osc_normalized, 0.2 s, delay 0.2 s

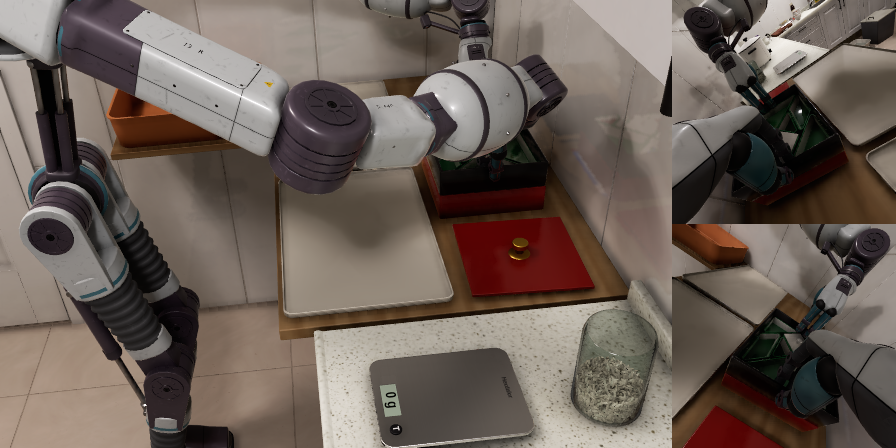R 749 -29 107, -1 0 -100, -1 100 0, 4, tips 20 46 153, 34 71 154, 8 70 154. L 752 179 110, 0 0 -100, -1 100 0, 4, tips 21 -46 153, 33 -70 155, 8 -70 154. Base. Camera 387 -1228 864, 3 81 -58, 99 -8 -6

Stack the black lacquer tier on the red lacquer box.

[0.002, 0.000, -0.003, 0.000, 0.000, 0.000, 0.65, 0.007, -0.071, 0.003, 0.000, 0.061, 0.001, 0.000, 0.060, 0.001, 0.004, -0.003, 0.003, 0.000, 0.000, 0.000, 0.71, 0.000, 0.039, -0.003, 0.000, -0.053, 0.002, 0.000, -0.053, 0.003, 0.000, 0.000, 0.000]
